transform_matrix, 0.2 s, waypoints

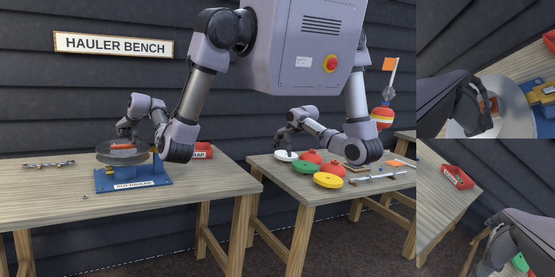R 330 -290 143, 0 0 -100, 100 0 0, 96, tips 15 -12 123, 26 105 124, 5 106 125, -16 106 122, -40 102 103. L 501 370 159, 0 0 -100, -96 -27 0, 5, tips 15 -31 108, 22 -58 109, 5 -44 63, -12 -42 56, -28 -40 51. Base. Camera -671 552 580, 86 -40 -31, -39 -92 8
right matrix: 0.000 1.000 -0.001 0.330 1.000 0.000 0.001 -0.290 0.001 -0.001 -1.000 0.143; gripper: 0.096; thumb: 0.015 -0.012 0.123; index: 0.026 0.105 0.124; middle: 0.005 0.106 0.125; ring: -0.016 0.106 0.122; little: -0.040 0.102 0.103
left matrix: 0.272 -0.962 0.002 0.501 -0.962 -0.272 0.003 0.370 -0.002 -0.003 -1.000 0.159; gripper: 0.005; thumb: 0.015 -0.031 0.108; index: 0.022 -0.058 0.109; middle: 0.005 -0.044 0.063; ring: -0.012 -0.042 0.056; little: -0.028 -0.040 0.051
base: 0.000 0.000 0.000

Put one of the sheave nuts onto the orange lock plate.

right matrix: 0.000 1.000 -0.001 0.330 1.000 0.000 0.000 -0.290 0.000 -0.001 -1.000 0.143
left matrix: 0.265 -0.964 0.000 0.501 -0.964 -0.265 0.000 0.370 0.000 0.000 -1.000 0.159; gripper: 0.008; thumb: 0.015 -0.029 0.108; index: 0.022 -0.060 0.109; middle: 0.005 -0.044 0.062; little: -0.027 -0.039 0.052
